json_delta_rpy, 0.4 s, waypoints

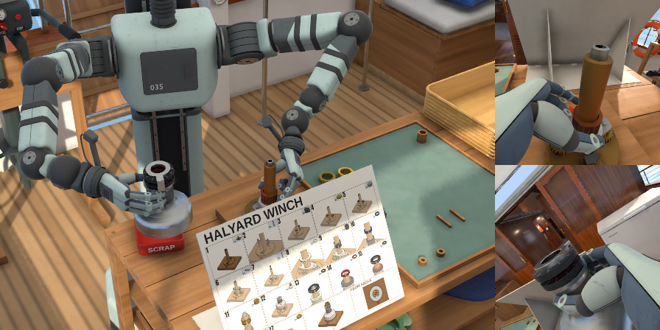R 676 -81 288, -4 100 -7, 100 4 0, 44, tips 13 11 104, 17 67 105, 3 68 105, -11 69 102. L 495 191 92, 34 -73 -60, -91 -43 0, 37, tips 13 -5 104, 13 -73 105, 5 -37 62, -8 -34 55. Base. Camera 1838 -141 1172, -79 16 -59, 20 98 0

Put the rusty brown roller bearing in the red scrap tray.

{"right": {"position": {"x": -1.1, "y": 0.6, "z": 1.9}, "rotation": {"roll": 0.0, "pitch": -0.2, "yaw": 0.0}, "grip": 0.37, "thumb": {"thumb_x": 3.4, "thumb_y": 38.0, "thumb_z": -12.0}, "index": {"index_x": -0.5, "index_y": -21.8, "index_z": -4.7}, "middle": {"middle_x": 0.1, "middle_y": -13.2, "middle_z": -3.5}, "ring": {"ring_x": 0.5, "ring_y": -6.1, "ring_z": -0.7}}, "left": {"position": {"x": -1.0, "y": 0.5, "z": -0.6}, "rotation": {"roll": 0.0, "pitch": -0.1, "yaw": -0.1}, "grip": 0.41, "thumb": {"thumb_x": -1.0, "thumb_y": -4.5, "thumb_z": 0.0}, "index": {"index_x": 0.0, "index_y": 4.0, "index_z": 0.0}, "middle": {"middle_x": 0.0, "middle_y": 0.2, "middle_z": -0.5}, "ring": {"ring_x": 0.0, "ring_y": 0.1, "ring_z": -0.6}}}
